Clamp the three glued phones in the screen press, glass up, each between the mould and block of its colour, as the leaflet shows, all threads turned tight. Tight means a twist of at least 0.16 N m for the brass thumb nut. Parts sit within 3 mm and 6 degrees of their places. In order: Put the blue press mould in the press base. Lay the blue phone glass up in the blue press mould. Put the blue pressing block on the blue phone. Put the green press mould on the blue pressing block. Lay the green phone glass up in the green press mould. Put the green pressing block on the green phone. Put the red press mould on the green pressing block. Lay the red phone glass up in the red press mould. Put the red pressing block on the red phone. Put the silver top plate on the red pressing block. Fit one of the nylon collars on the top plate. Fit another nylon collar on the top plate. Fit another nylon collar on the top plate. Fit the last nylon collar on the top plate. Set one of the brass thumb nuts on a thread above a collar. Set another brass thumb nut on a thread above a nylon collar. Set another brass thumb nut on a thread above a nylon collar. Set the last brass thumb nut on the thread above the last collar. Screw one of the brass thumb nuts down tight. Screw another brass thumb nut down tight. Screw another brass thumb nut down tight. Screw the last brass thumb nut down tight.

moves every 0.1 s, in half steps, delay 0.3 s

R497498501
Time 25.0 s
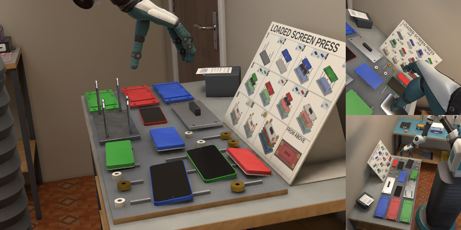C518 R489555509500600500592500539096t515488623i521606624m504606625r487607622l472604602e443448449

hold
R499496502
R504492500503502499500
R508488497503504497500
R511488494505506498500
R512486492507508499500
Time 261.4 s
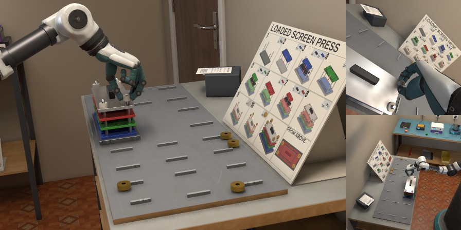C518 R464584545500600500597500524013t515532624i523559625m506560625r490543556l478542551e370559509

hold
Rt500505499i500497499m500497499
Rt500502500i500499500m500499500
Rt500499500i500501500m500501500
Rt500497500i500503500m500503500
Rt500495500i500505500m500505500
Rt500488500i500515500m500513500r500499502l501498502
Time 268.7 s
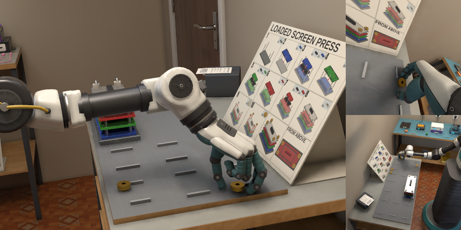C518 R523610467500600500596500472042t515519624i524575625m506575625r490540566l479539559e419560463

Rt500512500i500489500m500488500
hold
Rt500513500i500488500m500488500
Rt500505500i500495500m500501500
Rt500503499i500500499m500499499
Rt501509497i499498499m500496498r500500499
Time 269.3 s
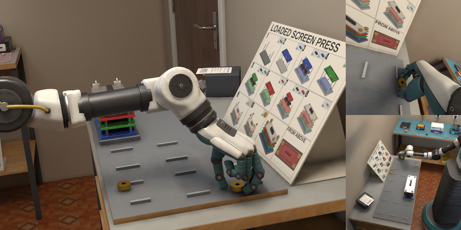C518 R523610467500600500596500472026t515525625i524567625m506566625r490540566l479539559e419560463

Rt501516495i499494498m500492497r500500497l500500497
Rt502519494i499491498m499492497
Rt501517495m499492497r500500497
Rr500500497l501501498
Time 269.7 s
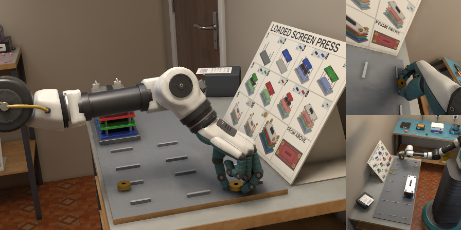C518 R523610467500600500596500472022t515527625i524564625m506564625r490540566l479539559e419560463

R497496501m500492497l501501498
Rr500500497l501501498
Rl500500498
R497490501r500501497l500500498
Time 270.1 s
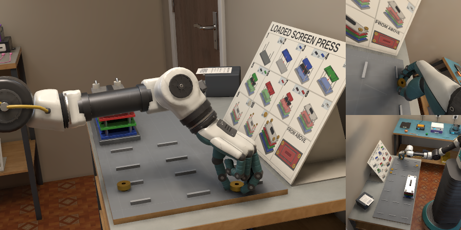C518 R523610467500600500596500472019t515529624i524564625m506563625r490540562l479540556e419560463

R497480501
R497460501i498491497r500501498l500501498
R497438501
R497416501
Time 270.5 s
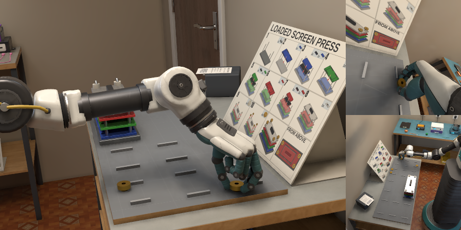C518 R523609467500600500596500472019t515529624i524564625m506563625r490541558l479541553e419560463

R497400501r499501499
R497396501
R499400502
R497420501
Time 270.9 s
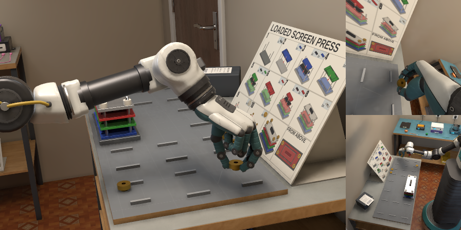C518 R523596467500600500596500472019t515529624i524563625m506563625r490541557l478541551e420560462

R497444501
R497470501
R497484501
hold
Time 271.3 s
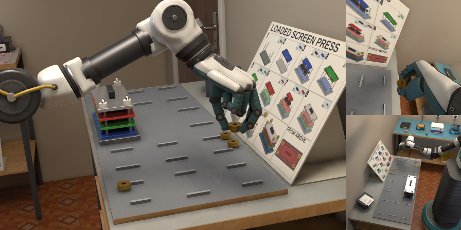C518 R523578467500600500596500472019t515529624i524563625m506563625r490542556l478542551e423556462

hold
hold
B499502501
B496508504
B490517508
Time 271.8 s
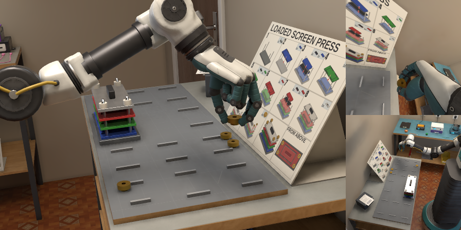C518 R523575467500600500596500472019t515529624i524563625m506563625r490542556l478542551e425555462

B485525512
B481533515
B477540518
B474544520
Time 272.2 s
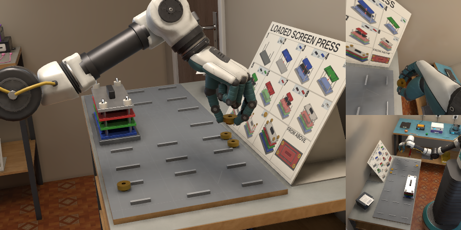C518 R520576472500600500596500473019t515529624i524563625m506563625r490542556l478542551e422555466

B473546521
B472547522
B472547522
B473545521
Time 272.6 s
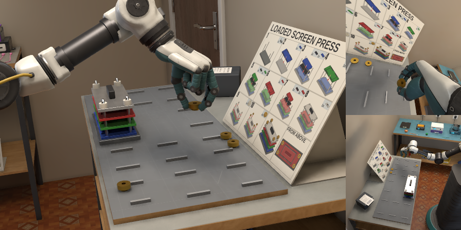C518 R503575495500600500598500479019t515529624i524563625m506563625r490542556l478542551e407556481

B476542519
B479536517
B483529514
B488521510
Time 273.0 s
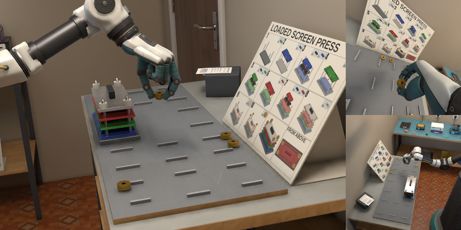C518 R484575518500600500599500485019t515529624i524563625m506563625r490542556l478542551e389555498

B493513506
hold
hold
hold
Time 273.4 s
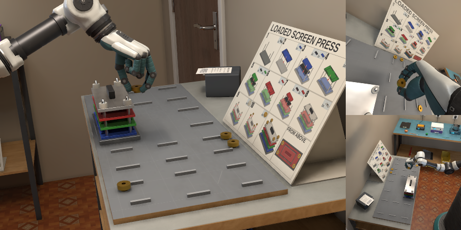C518 R472575532500600500599500489019t515529624i524563625m506563625r490542556l478542551e377555509

hold
hold
hold
hold
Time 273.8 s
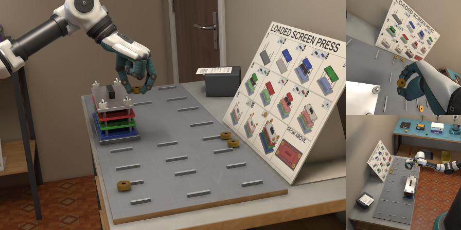C518 R473576531500600500599500489019t515529624i524563625m506563625r490542556l478542551e376555510

hold
hold
hold
R494494504500496500500
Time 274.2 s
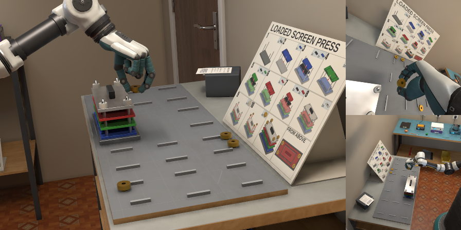C518 R471575532500600500599500489019t515529624i524563625m506563625r490542556l478542551e376555510

R493492508500490500500
R488494514500478500500
R485496520500468500500
R483496526500460500500
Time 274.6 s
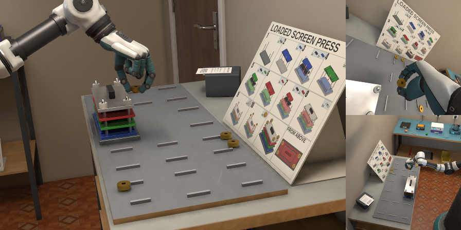C518 R471575532500600500600500491019t515529624i524563625m506563625r490542556l478542551e376555510

R481496531500456500500
R478496532500452500500
R478496532503452499500t502516496i498490497r500501500
R480496529503456499500
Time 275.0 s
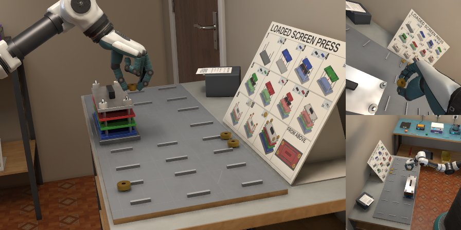C518 R469575537500600500599500516019t515529624i524563625m506563625r490542556l478542551e375556509

R484496524500464500500
R490496515500474500500
R492494510500484500500
R493494506
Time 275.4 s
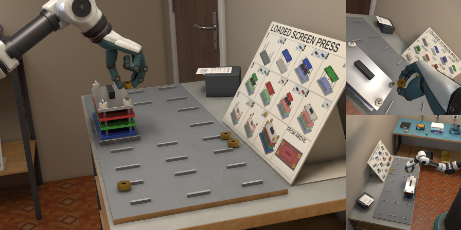C518 R465575543500600500588500547019t515528624i524563625m506562625r490543556l478542551e375557506

R497496503500498500500
R497496501
hold
hold
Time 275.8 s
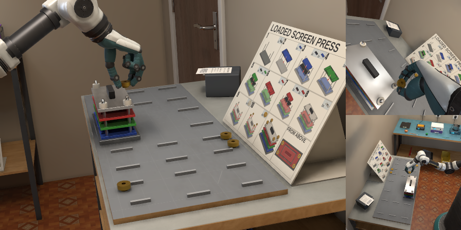C518 R464575545500600500583500556019t515528625i524563625m506562625r490543556l478542551e375557506

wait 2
R497508503
R495518502
R495526502
R497524501
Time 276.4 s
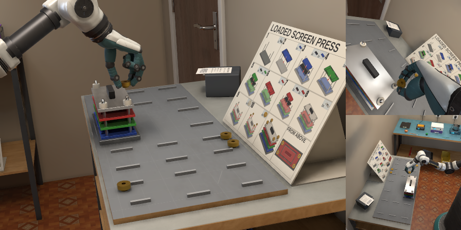C518 R464575545500600500583500556019t515528625i524563625m506562625r490543556l478542551e375557506

R497518501
R497510501500504500500
R496506500500526500500
R496500500500550500500
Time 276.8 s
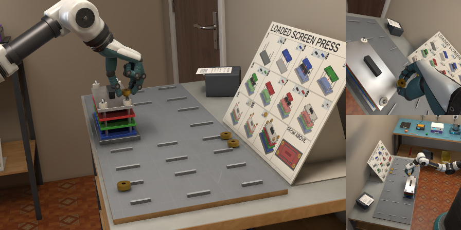C518 R464581545500600500583500556019t515528625i524563625m506562625r490543556l478542551e374558506

R495498502500560500500
R495498502500564500500
R496498500500564500500
R496498500500560500500
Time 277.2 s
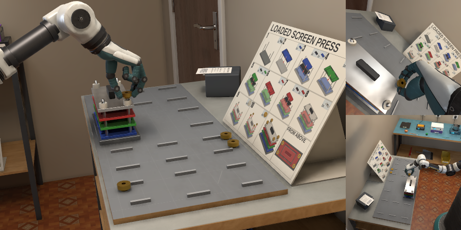C518 R464582545500600500594500535019t514529624i524563625m506562625r490543556l478542551e372560509

R496498500500538500500
hold
hold
hold
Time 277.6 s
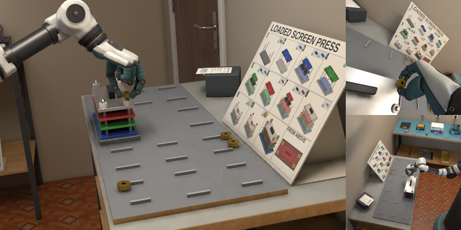C518 R464582545500600501600500493019t514529624i524563625m506563625r490543556l478542551e369559517

hold
Rt502508498i499495499m500496499
R495498502500502500500t499500500i500499500m500499500
Rt500498500i500502500m500502500
Rt500496500i500504500m500504500
Rt501490500i500510500m500510500r500499502l500499501
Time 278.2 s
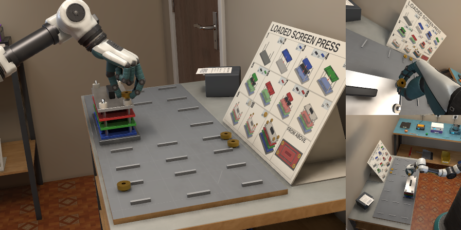C518 R464582545500600501599500490020t514529624i524563625m506563625r490543556l478542551e369559519

Ri499511500m500511500r500499504l500499504
Rt501495500i499507500l500499503
Ri500502500m500502500r500499506l501499505
Ri500499500r500499505
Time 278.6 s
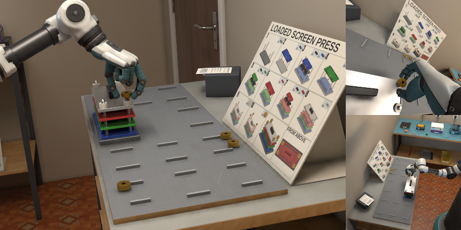C518 R464583545500600501599500489035t514521625i524571626m506571625r490542557l478541552e369559519

Rr500499505l501499504
R498488499r500500502l500500502
R498478499r500500501
R498468488l500500501
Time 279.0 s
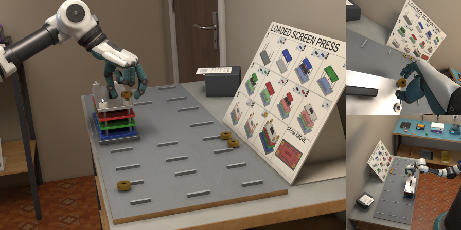C518 R464582545500600501599500489042t515519625i524575626m506575625r490541564l479539558e369559519

R499462465
R498468435
R499484407
R500494392
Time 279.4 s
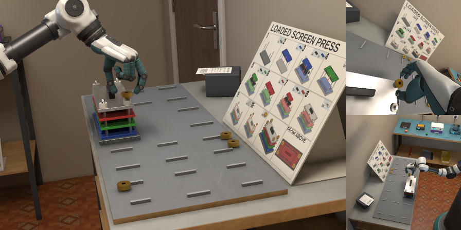C518 R464578544500600501599500489042t515519625i524575626m506575625r490540566l478539559e369558519

R500496388
R499496390
R499496390
R501494390
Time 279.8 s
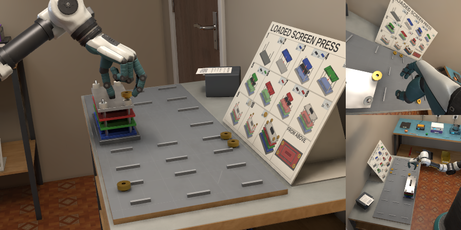C518 R465575524500600501599500489042t515519625i524575626m506575625r490540566l478539560e372561503

R500494388
R499498390
R499506390
R500528408
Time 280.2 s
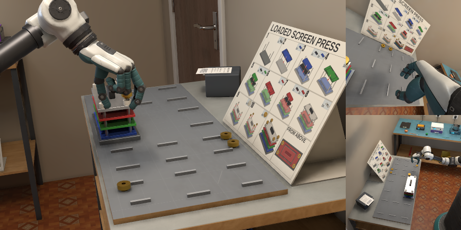C518 R466575500500600501599500489042t515519625i524575626m506575625r490540566l478539560e372559478

R500562431
R499586461
R500594485
R500580500
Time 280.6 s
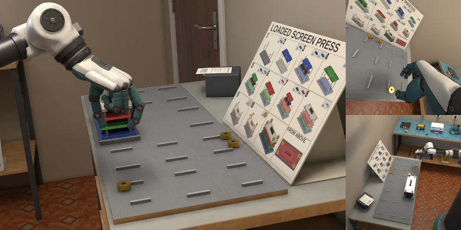C518 R466580478500600501599500489042t515519625i524575626m506575625r490540566l478539560e368548452

R499556504
R497526503498500499500
R497508501
hold
